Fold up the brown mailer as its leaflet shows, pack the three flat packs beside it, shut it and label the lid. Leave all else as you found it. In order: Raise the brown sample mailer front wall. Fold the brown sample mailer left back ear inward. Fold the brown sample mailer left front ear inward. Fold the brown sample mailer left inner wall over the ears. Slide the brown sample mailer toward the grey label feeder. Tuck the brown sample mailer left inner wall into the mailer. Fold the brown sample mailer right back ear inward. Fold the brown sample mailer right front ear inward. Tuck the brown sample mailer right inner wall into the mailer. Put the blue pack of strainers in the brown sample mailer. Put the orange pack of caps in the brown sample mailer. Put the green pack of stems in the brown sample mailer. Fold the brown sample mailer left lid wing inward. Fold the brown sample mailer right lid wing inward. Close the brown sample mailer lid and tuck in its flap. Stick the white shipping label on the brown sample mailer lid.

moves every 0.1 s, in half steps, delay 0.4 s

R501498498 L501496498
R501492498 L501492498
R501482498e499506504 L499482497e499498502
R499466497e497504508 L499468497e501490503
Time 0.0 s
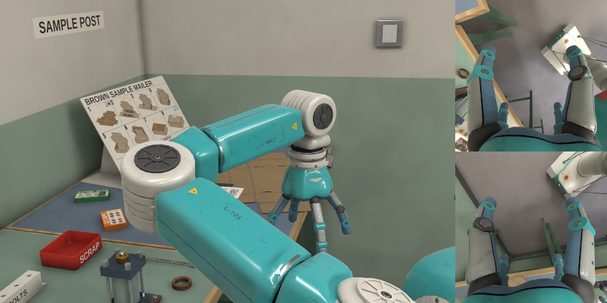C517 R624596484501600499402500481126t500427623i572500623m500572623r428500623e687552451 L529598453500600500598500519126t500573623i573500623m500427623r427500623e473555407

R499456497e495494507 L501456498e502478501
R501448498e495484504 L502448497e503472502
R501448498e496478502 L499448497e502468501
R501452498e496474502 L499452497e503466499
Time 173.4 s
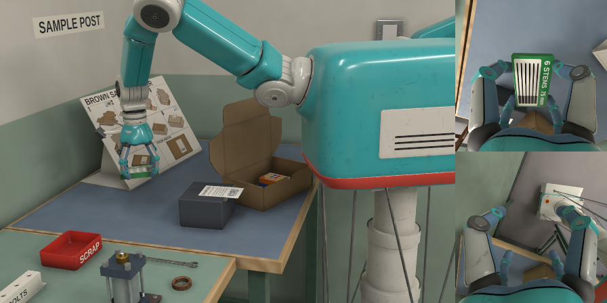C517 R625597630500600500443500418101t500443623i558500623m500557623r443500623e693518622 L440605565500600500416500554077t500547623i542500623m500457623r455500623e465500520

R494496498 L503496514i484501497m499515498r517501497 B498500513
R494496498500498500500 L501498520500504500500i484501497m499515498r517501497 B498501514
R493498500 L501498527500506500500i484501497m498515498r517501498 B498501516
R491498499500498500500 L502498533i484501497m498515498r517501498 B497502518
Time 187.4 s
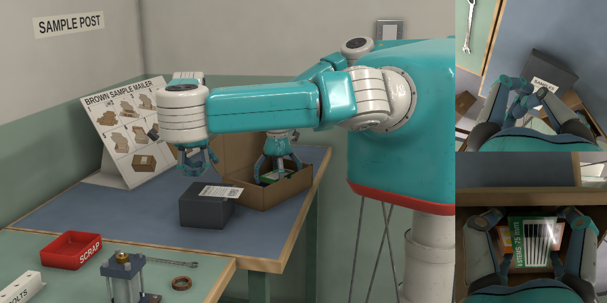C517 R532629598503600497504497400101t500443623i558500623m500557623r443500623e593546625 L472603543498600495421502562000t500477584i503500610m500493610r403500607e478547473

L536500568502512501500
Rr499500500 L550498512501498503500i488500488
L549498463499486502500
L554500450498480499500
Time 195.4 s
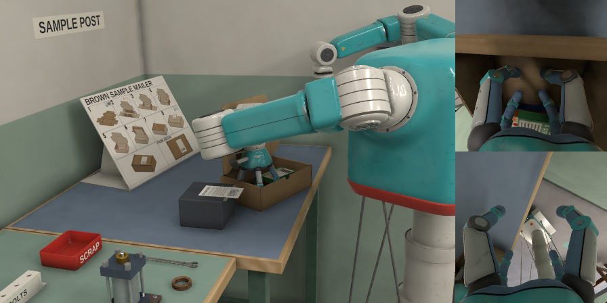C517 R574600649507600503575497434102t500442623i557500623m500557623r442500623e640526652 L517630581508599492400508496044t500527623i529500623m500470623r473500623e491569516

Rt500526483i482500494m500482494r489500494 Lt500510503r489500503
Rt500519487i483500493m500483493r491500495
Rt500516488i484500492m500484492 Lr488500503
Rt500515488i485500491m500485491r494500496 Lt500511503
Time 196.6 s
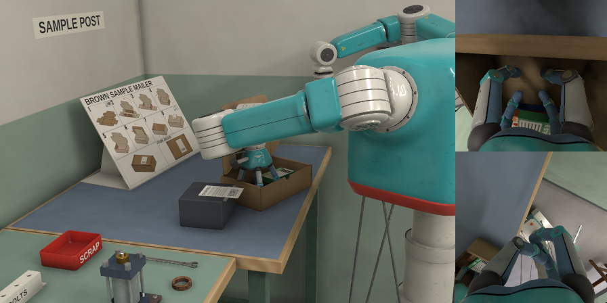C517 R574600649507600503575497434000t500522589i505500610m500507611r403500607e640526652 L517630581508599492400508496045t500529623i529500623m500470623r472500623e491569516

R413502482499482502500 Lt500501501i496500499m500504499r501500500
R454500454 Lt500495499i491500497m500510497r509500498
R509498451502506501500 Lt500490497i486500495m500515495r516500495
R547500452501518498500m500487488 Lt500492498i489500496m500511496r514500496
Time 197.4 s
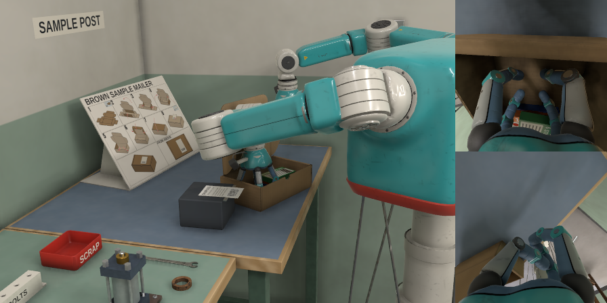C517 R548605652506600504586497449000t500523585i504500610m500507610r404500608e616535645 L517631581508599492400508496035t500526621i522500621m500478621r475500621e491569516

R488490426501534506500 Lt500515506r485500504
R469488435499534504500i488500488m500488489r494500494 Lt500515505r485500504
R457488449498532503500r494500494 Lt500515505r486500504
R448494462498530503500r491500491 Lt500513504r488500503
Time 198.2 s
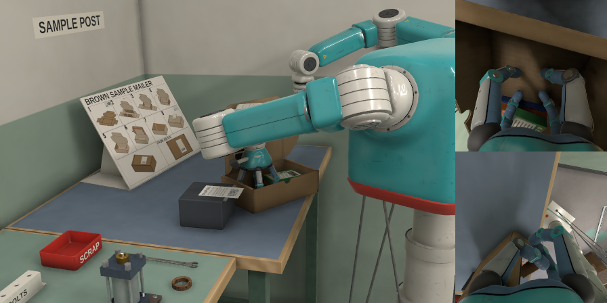C517 R553603627503600503554501416000t500523585i504500609m500507609r406500611e618528645 L517630581508599491400508496045t500529622i529500623m500471623r472500622e491569516

Rr499500499 Lr493500502
R502498497500496500500t500501501 Lt500505502r494500502
R520496489500490500500m500488489 Lt500504502r495500502
R537496496503480499500t500499500 Lt500502502r496500502
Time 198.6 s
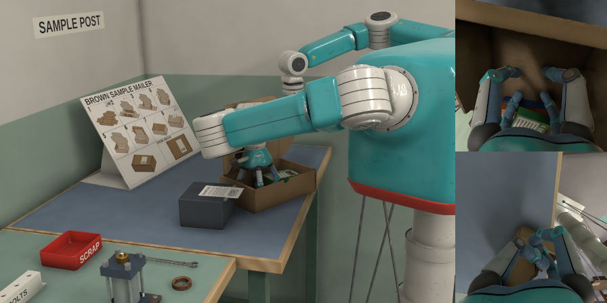C517 R546603625503600501540500408000t500523585i504500608m500507609r403500607e612529642 L517630581508599492400508496049t500533624i529500623m500471623r468500623e491569517

R550502515504468498500 Lr497500501
R564502520502472497500t500499499i488500488r498500498 Lt500501501r498500501
R579496505498488496500m500488489r497500498 Lt500500501r498500501
R585490493497502498500 Lt500500501r498500501
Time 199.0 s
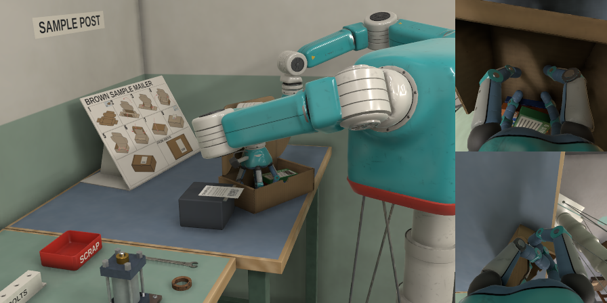C517 R546603625503600501542500409000t500524586i503500608m500507609r403500607e612529642 L517630581508599492400507496051t500535624i530500623m500471623r466500624e491569517

R586488488497508498500 Lt500501501r498500501
R567490490497504498500m500488489r502500502
R533494494r504500503 Lt500502500r498500501
R507498497498496499500 Lt500501500
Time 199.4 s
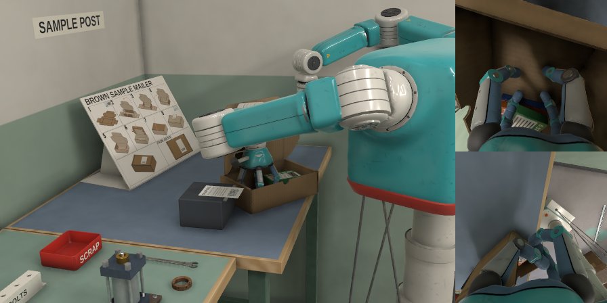C517 R559602627504600502555500416000t500523585i503500608m500508608r401500606e623527647 L518630581508599492400507497048t500532624i530500623m500471623r468500624e491569517

Rr504500503
Rm500488489r503500502
Rr499500500 Lr498500502
Rr496500497
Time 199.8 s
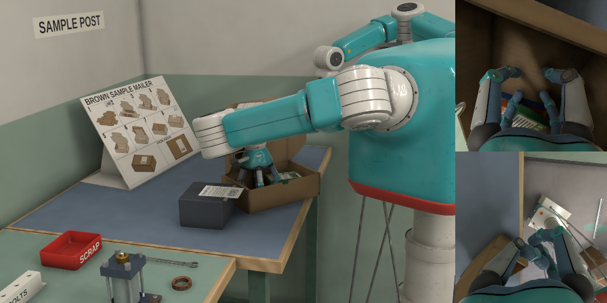C517 R573601625504600500550498413000t500523585i503500608m500508608r400500605e634524651 L518630581508599492400508497047t500531624i530500623m500471623r469500623e491569517

R499500502i489500488r494500495 Lt500501501
R523498509500500500500r493500493
R555498518501504498500m500488489r494500494e555486508
R573508485502512497500m500488489r498500498 Lr499500502
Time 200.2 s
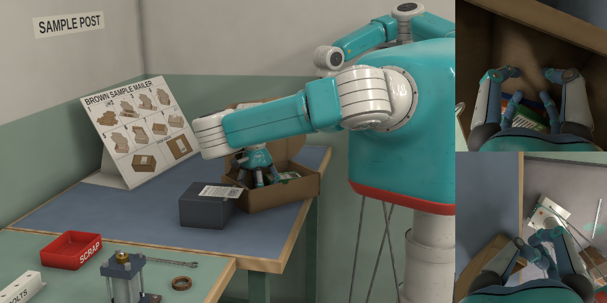C517 R573600625504600500551498414000t500523585i503500607m500508608r405500609e635524651 L518630581508599492400508497046t500530623i530500623m500471623r470500623e491569516

R572524430502524497500i489500488r501500501 Lt500500501
R556536390502532494500r502500502
R537540375500536490500m500488489
R521540374497538486500e403526482 L500518493
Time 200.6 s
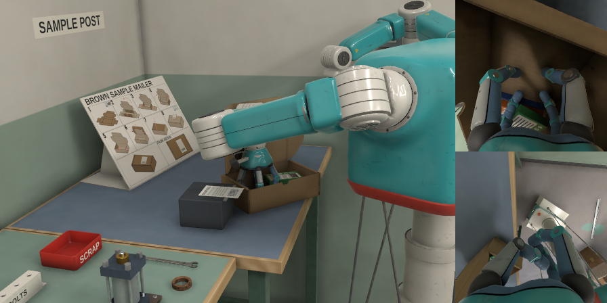C517 R579601627505600500549497413000t500523585i503500607m500508608r400500604e640523652 L518630581509599492400508497046t500530623i530500623m500471623r470500623e491569516

R511542374496538488500i489500488e389534468 L500516493
R495540383496536488500 L500514493
R479538393496536485500 L500510493t500500501
R453532420499530484500m500488489 L500508493
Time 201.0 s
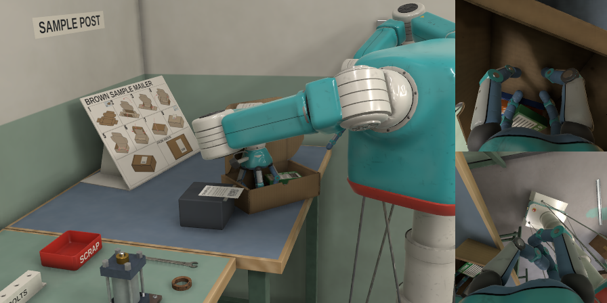C517 R592609603510599500526497404000t500523585i503500607m500508607r401500606e636525651 L518630581509599492400508497046t500530623i530500623m500471623r470500623e491569516

R434526445501522484500 L500506493r499500501
R441514477501514488500
R467504506499506497500i489500488
R489498519500504500500 Lr499500500
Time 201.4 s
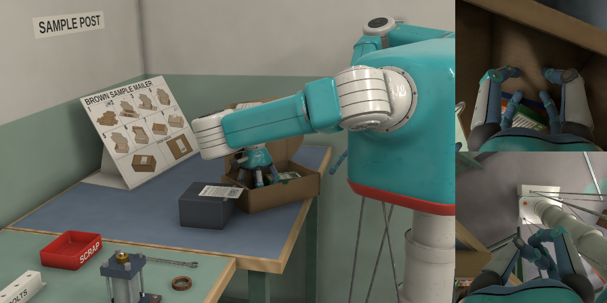C517 R590617579520598494500494400000t500523585i503500606m500508607r401500606e612534642 L517630581509599492400509497046t500530624i530500623m500471623r470500624e491569516

R498496518501504498500 L500506493
R499496519502506497500r501500500
R500494522502510497500r502500501 Lt500500499
R500494524503512495500r502500501 Lt500501500
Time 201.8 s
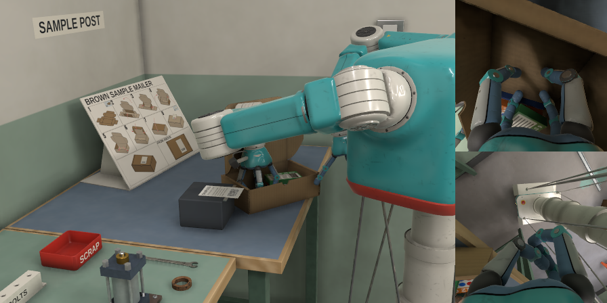C517 R580620575526596493491495401000t500523585i503500606m500508607r401500606e602539635 L517630581509599492400509497046t500530624i530500623m500471623r470500624e491569516

R497494525505512493500i489500488r499500499 Lt500501500r501500500
R495494525506512495500r495500496 Lr502500500
R495494525505512496500r495500496 Lr503500500
R494496523505510496500 Lt500501500r504500500
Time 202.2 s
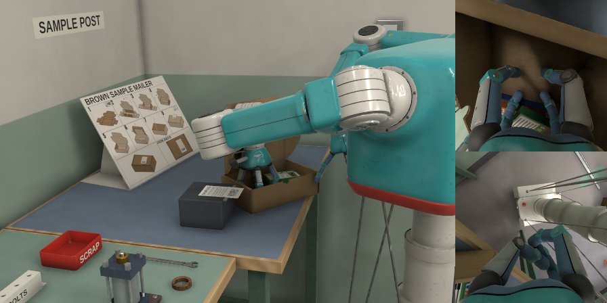C517 R580620579528596492486496401000t500523585i503500606m500508607r405500609e604539637 L517630581510599492400509497045t500529623i530500623m500471623r468500623e491569516

R493496517505508496500r494500495
R497488501503512495500r494500495 Lr503500500
R504476483503516492500r494500494 Lr503500500
R504476483502512494500 Lt500502500
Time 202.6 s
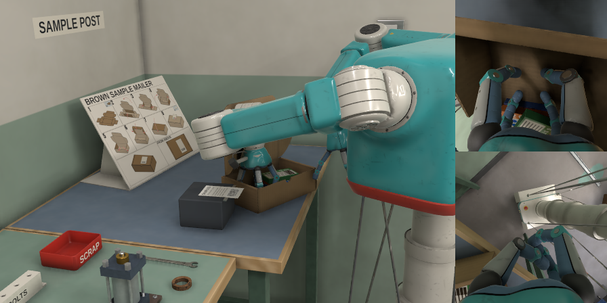C517 R579619584531595493478500402000t500523585i503500606m500508607r405500609e605538638 L517630581510599492401509496045t500529623i530500623m500471623r468500623e491569516

Rr501500500
R502496497r499500499
Lt500502501
R501498498 L502504494
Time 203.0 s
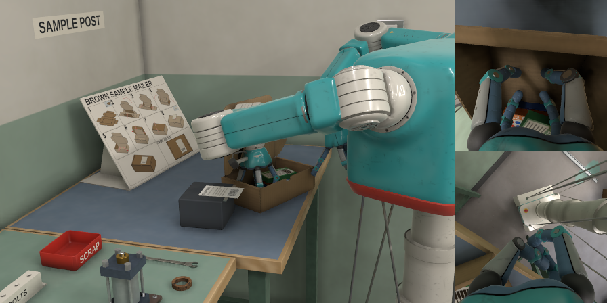C517 R579616584535593493470504405000t500523585i503500606m500508607r400500605e605536637 L517630581510599492400509496045t500529623i530500623m500471623r470500623e491569516

Rr498500498 Lr502500501
hold
R504500498
hold
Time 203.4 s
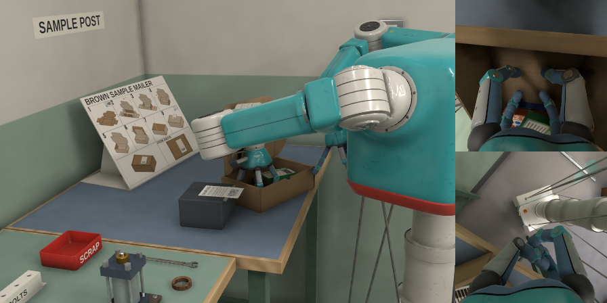C517 R579615583535593492469504405000t500523585i503500606m500508607r402500607e604536637 L517630581510599492401509496045t500529623i530500623m500471623r470500623e491569516

R501498498
Lt500502501
hold
R497490493501508496500 L500502493500502500500r501500500
R486466478501530488500 L498492492502504504500
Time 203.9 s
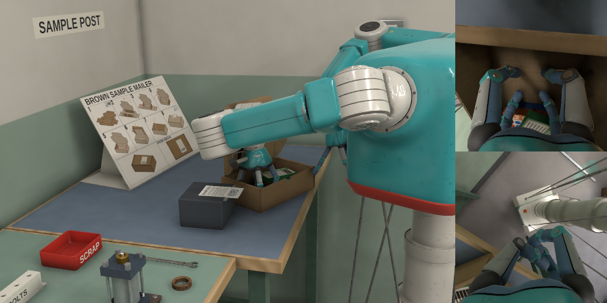C517 R580615583535593492469504405000t500523585i503500606m500508607r401500605e605536637 L517630581510599492401509496046t500529623i530500623m500471623r471500623e491569516

R469450474500544483500 L495484489506506509500
R451462498500534486500 L494482491511508512500t500501500r499500500
R448492523501518491500 L496488492510508510500t500499500
R464530524499508497500 L496494495505504506500t500499499
R485552514
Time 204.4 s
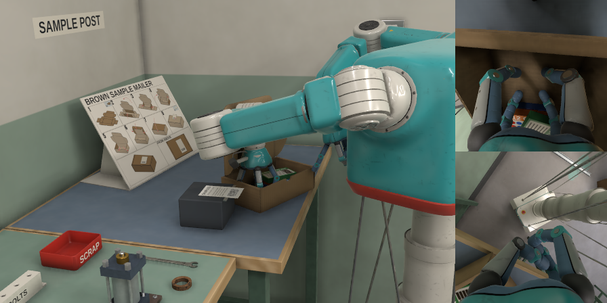C517 R577611580539591487456506410000t500523585i503500606m500508607r401500605e603535636 L517629580507599493400507498047t500531624i530500623m500471623r472500623e490569516

R498542506
R499520504
R496506509
R493498517
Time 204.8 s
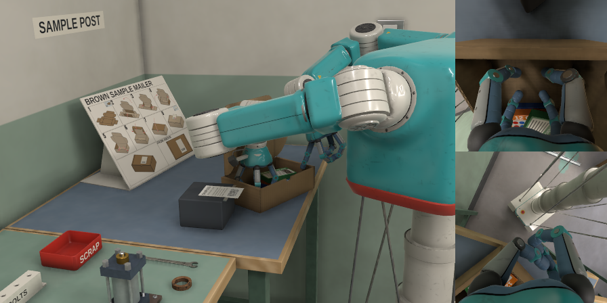C517 R568613583542589482445509417000t500523585i503500606m500508607r401500605e600537634 L515628579501600499400501503046t500530623i530500623m500471623r471500623e488567513

R485496521
R479498524
R478498521
R479498517
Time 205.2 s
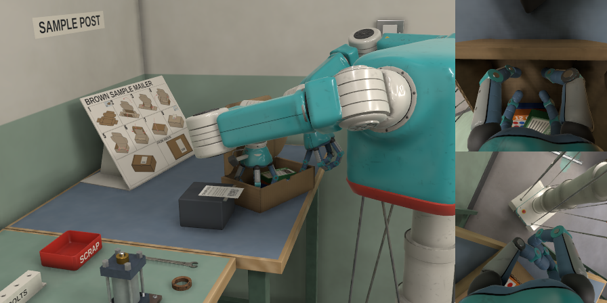C517 R567617585542589482445509417000t500523585i503500606m500508607r401500605e600541633 L516628579501600498400501503046t500530623i530500623m500471623r471500623e488567513

R483498508
R489498502
R493496500
R501496496
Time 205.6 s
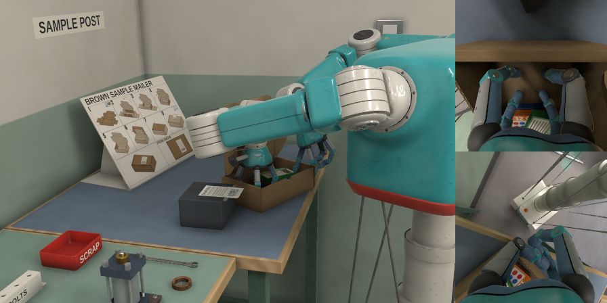C517 R563617590542589482445509417000t500523585i503500606m500508607r401500605e599541633 L515628579501600498400501503046t500530623i530500623m500471623r471500623e488567513

R515494489
R525494485
R523496487
R520498492 L503498499
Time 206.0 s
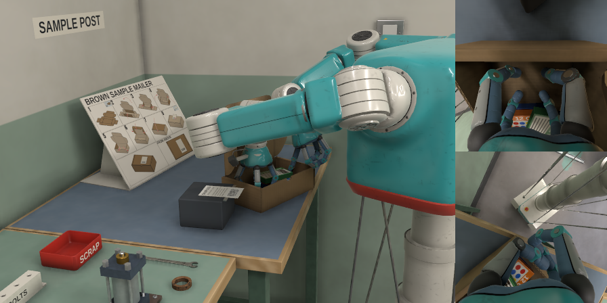C517 R560617591542589482445509417000t500523585i503500606m500508607r401500605e598542632 L516628579501600498400501503046t500530623i530500623m500471623r471500623e488567513

R517498504500496500500 L509498501500496500500
R516498516500490500500 L517498504500492500500
R516498523500490500500 L521496505502490501500
R516498523500490500500 L521496505502490501500
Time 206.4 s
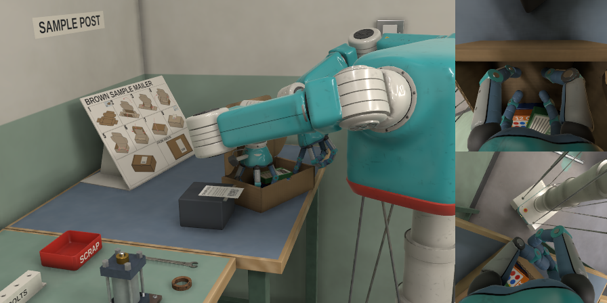C517 R565616589542589482445509417000t500523585i503500606m500508607r401500605e600541633 L516628579501600498400501503046t500530623i530500623m500471623r471500623e488567513

R514498519500490500500 L518498505500490500500
R511492512501494498500 L512498503
R504478501 L507496500500498500500
R501460496499496502500
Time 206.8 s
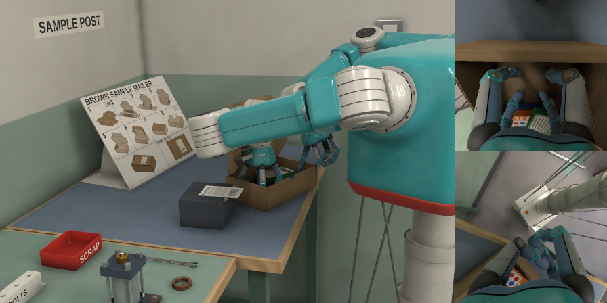C517 R567617592543589484450509414000t500523585i503500606m500508607r400500605e602540635 L518628580501600499400501498046t500530623i530500623m500471623r471500623e489568514

R508440506498488506500
R520434528496476509500
R525456559493458514500
R527482581489442519500
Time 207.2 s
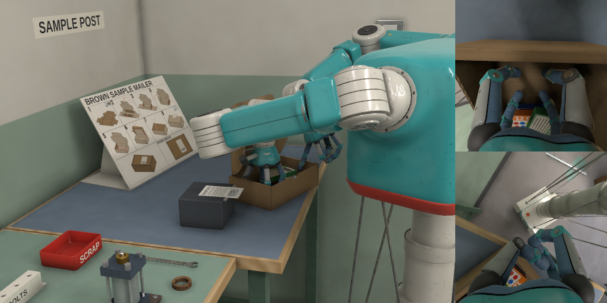C517 R569614594544589486454509411000t500523585i503500606m500508607r400500605e603538636 L521628581501600499400501493046t500530623i530500623m500471623r471500623e490568516

R528492590487436523500
R527494591489436524500
R527494591489436524500
R525494577489444519500
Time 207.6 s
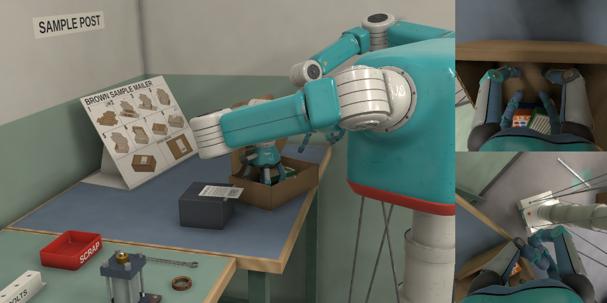C517 R573604604538592492477501403000t500523585i503500606m500508607r400500605e611531641 L521628581501600499400501493046t500530623i530500623m500471623r471500623e490568516

R515496542495466511500
R504498512
hold
hold
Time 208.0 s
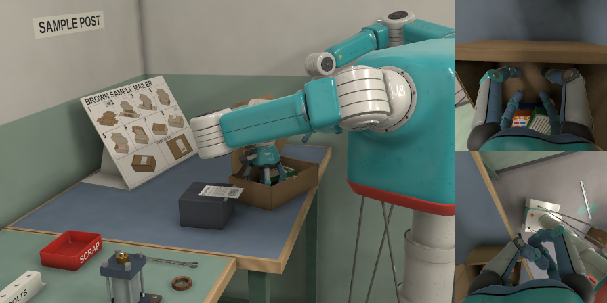C517 R578603624524597497524491403000t500523585i503500606m500508607r400500605e628530650 L521628581501600499400501493046t500530623i530500623m500471623r471500623e490568516

hold
hold
R502496497
L504496498
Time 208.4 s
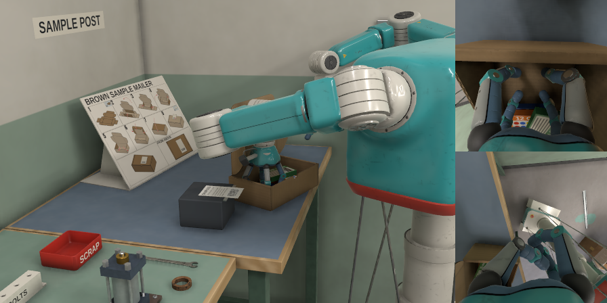C517 R579603627521598498534491406000t500523585i503500606m500508607r400500605e634530652 L521628581501600499400501493046t500530623i530500623m500471623r471500623e490568516

R501496498
hold
hold
R492500536498478506500 L497500501502502501500t500502500i502500500m500498500r498500500
R484500574498456513500 L493502503503504502500t500508500i508500500m500492500r492500500
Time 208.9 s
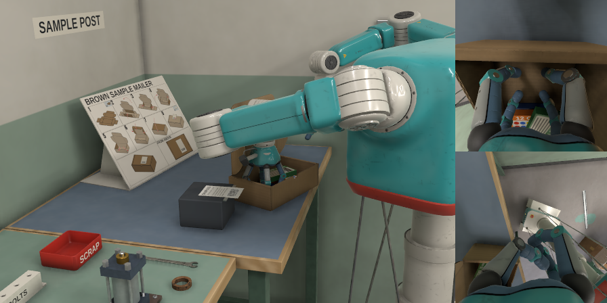C517 R579603627522598498534491406000t500523585i503500606m500508607r400500605e634530652 L521628581501600499400501493046t500530623i530500623m500471623r471500623e490568516

R481502591499446516500 L493506503m500492500r492500500
R478502589499446516500 L498508499
R461502585498448513500 L501508498t500502500
R441502579499452509500 L503506499
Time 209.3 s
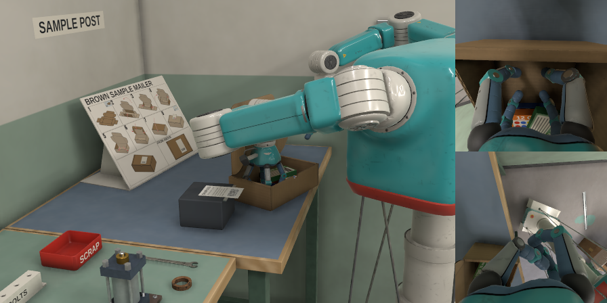C517 R578603630520598499540491409000t500523585i503500606m500508607r400500605e635530652 L521628581501600499400501494047t500530623i530500623m500470623r470500623e490568515

R424502569501458506500 L500510500
R416502552501464503500 L498514499
R419500508501476503500 L499518497
R434500465499488502500 L499524497r499500500
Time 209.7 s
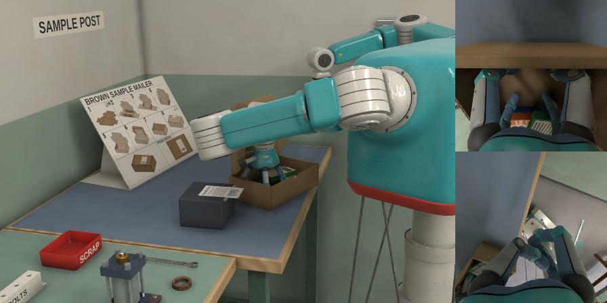C517 R574604647510599502569495428000t500523585i503500606m500508607r400500605e638533653 L520629581500600500400500495061t500538623i537500623m500463623r463500623e490569515

R482500452500500500500 L499526497499500502500i500500501
R529500454501512498500e526484511
R547502460501516498500e542484517
R539504457498516499500e533490513 Li500500502r498500501
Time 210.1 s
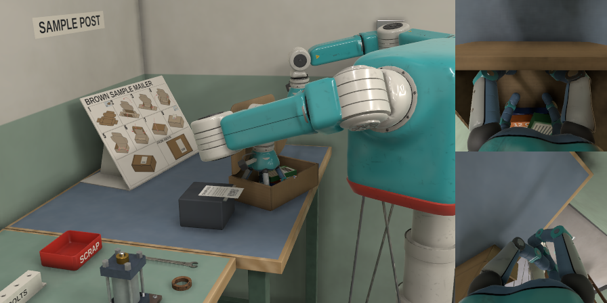C517 R555605659506600503588496452000t500523585i503500606m500508607r400500605e623538649 L520631581500600501400500495062t500538623i538500622m500463623r463500623e490570515

R532506454498518499500e523494509 Lt500500501m500499502
R523504455500516500500e514492505
R513502470502508501500 Lr498500502
hold
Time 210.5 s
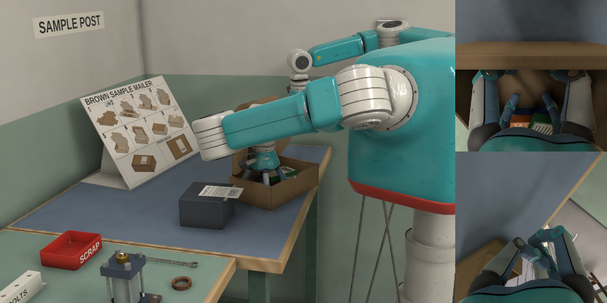C517 R556605650506600503585497448000t500523585i503500606m500508607r401500605e625536649 L520631581500600500400500495062t500538623i538500622m500462622r463500622e491570515

Li499500502
Lr497500501
R498500496498500499500 Li499500502
R496498478500508500500
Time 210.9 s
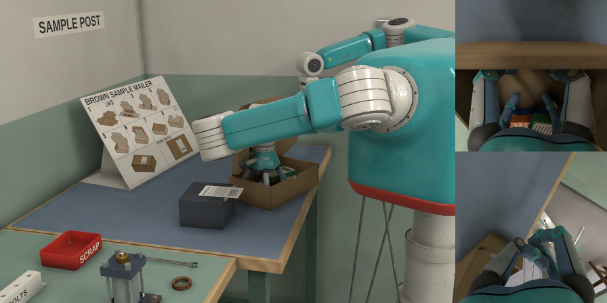C517 R563606641506600503578497437000t500523585i503500606m500508607r401500606e629535651 L520631581500600500400500495062t500538623i538500622m500463623r463500623e491570516

R493494457502518501500r500500499
R487490445503526502500 Li499500502m500498502r496500501
R477488445502530504500
R466486455499532504500r496500495
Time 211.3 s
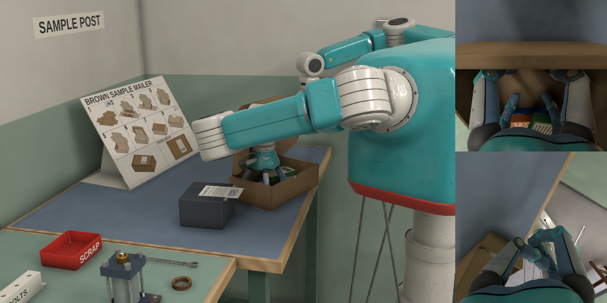C517 R563606640506600502577497436000t500523585i503500606m500508607r401500606e629535651 L520631581500600500400500495062t500538623i538500623m500463623r463500623e491570516

R457488468498532503500
R454490483497530501500r494500494
R455496496497526501500 Lr495500502
R464500507497516501500 Lt500500499r495500501
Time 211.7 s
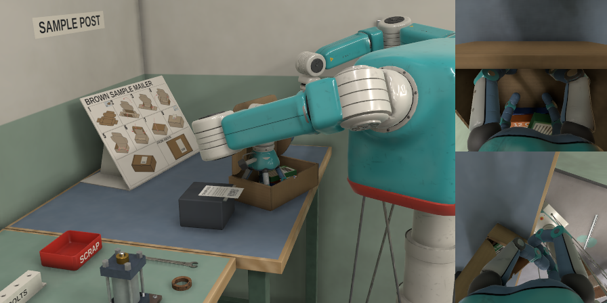C517 R560605630504600504565500424000t500523585i503500606m500508607r405500610e625533649 L520631581500600500400500495062t500538624i538500623m500463623r463500623e491570516

R475500512 Lm500497501
R488500511r494500494
R497500505r494500494
R514498497500496500500 Lr494500501
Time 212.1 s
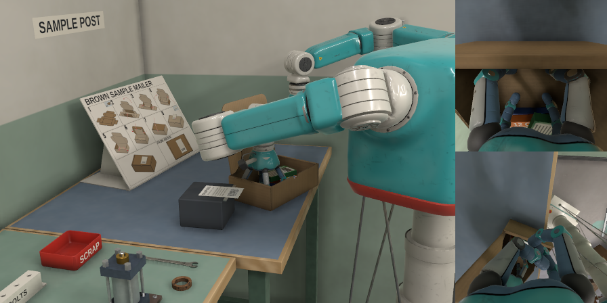C517 R550603625504600501546499411000t500523585i503500606m500508607r406500611e617534645 L520631581500600500400500495062t500538624i538500623m500463623r463500623e491570516

R533496494502486501500
R546500510503474499500
R555504523502468497500
R567498519499482497500 Lm500496501
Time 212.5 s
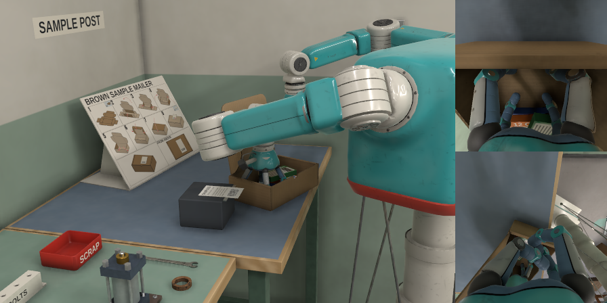C517 R549603626504600501545499411000t500523585i503500606m500508607r404500609e615535644 L520631581500600500400500495062t500538623i538500623m500463623r463500623e491570516

R577488504497502498500
R580484497497512498500 Lr493500501
R575486496497512498500
R547492498
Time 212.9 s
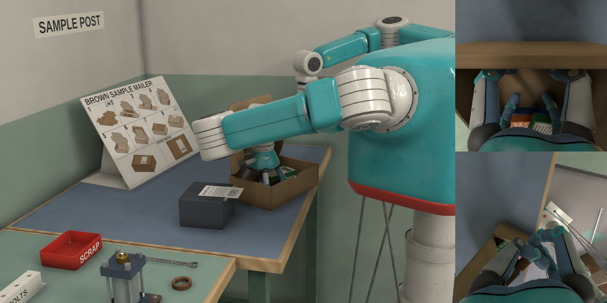C517 R559604628504600503561500421000t500523585i503500606m500508607r402500607e623533648 L520631581500600500400500495062t500538623i538500623m500463623r463500623e491570516

hold
R497500501498500499500 Li499500501
hold
Rt500497509i492500500m500492500r499500499 Lr492500501
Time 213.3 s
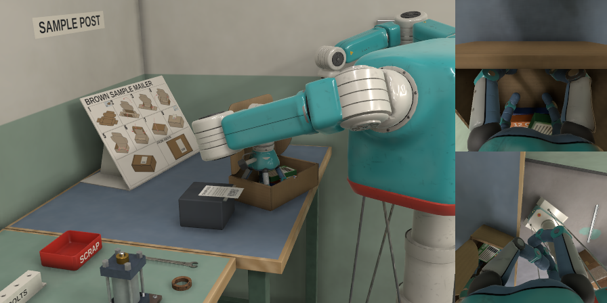C517 R575601628505600501556498417000t500523585i503500606m500508607r402500607e638530653 L520631581500600500400500495062t500538623i538500623m500463623r463500623e491570516

Rt500486525i511500508m500510507r507500506 Lm500495501
Rt500478530i514500509m500514508r517500512
Rt500482519i515500509m500515508r513500510 Lt500500501r492500502
Rt500480516i516500508m500517506r507500505
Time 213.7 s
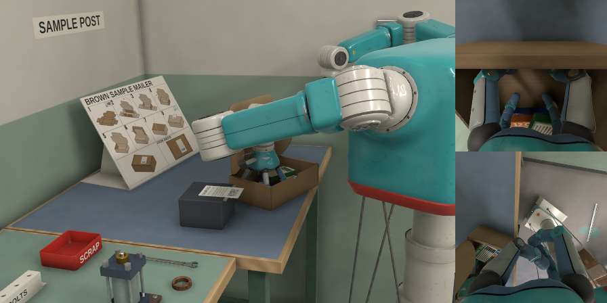C517 R577601627505600500555497417000t500523585i503500606m500508607r402500607e640530653 L520631581500600500400500495062t500538623i538500623m500463623r463500623e491570516

Rt500470518i517500507m500517505
Rt500469515i518500506m500518504r497500498
Rt500464512i518500504m500518503 Lr491500502
Rt500462505i519500503m500517502 Li499500502
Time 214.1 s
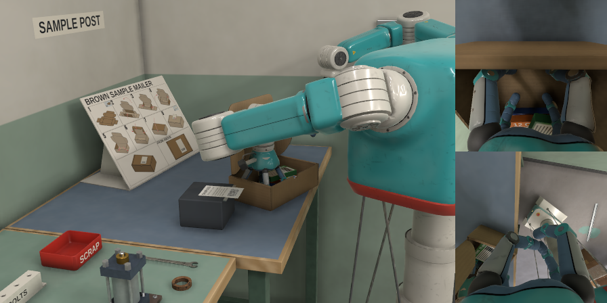C517 R577601627505600500555497417002t500506611i515500616m500521617r418500619e640530653 L520631581500600500400500495062t500538623i538500623m500463623r463500623e491570516

Rt500463499i519500501m500514501
Rt500468495i519500500m500511501
Rt500469490i519500498
Rt500470487i519500497 Lm500494502
